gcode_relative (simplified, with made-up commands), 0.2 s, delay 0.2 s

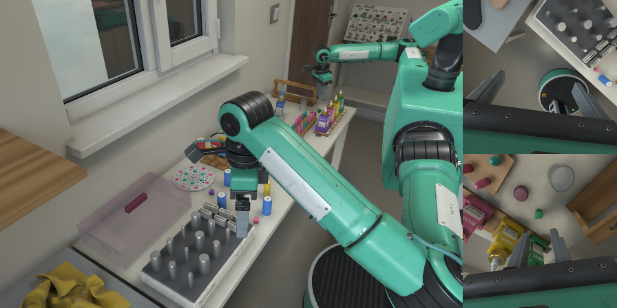R 416 -564 97, -13 -10 -99, 65 -76 -1, 33. L 420 555 315, 1 2 -100, 35 -94 -1, 110. Base. Camera 255 1016 783, 31 -77 -56, -93 -38 0

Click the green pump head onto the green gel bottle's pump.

T1 G91 G1 X-0.6 Y-0.1 Z-4.0 A1.3 B-0.7 C19.2 S33.4
